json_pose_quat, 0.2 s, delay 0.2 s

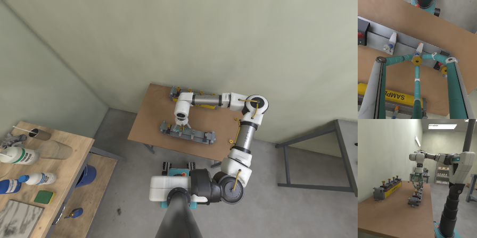R 399 -14 106, 0 0 -100, 37 93 0, 33, tips 0 -23 199, 20 11 200, -19 11 199. Base. Camera 60 -5 1025, 41 1 -91, 2 -100 0
{"arm": {"position": [0.399, -0.014, 0.106], "rotation": [0.002, -0.189, -0.982, -0.002], "gripper": 0.033, "thumb": [0.000, -0.023, 0.199], "index": [0.020, 0.011, 0.200], "middle": [-0.019, 0.011, 0.199]}, "base": [0.000, 0.000, 0.000]}

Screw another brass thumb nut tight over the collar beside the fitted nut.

{"arm": {"rotation": [-0.002, -0.457, -0.890, 0.000], "gripper": 0.020, "thumb": [0.000, -0.016, 0.199], "index": [0.016, 0.010, 0.199], "middle": [-0.013, 0.008, 0.199]}}
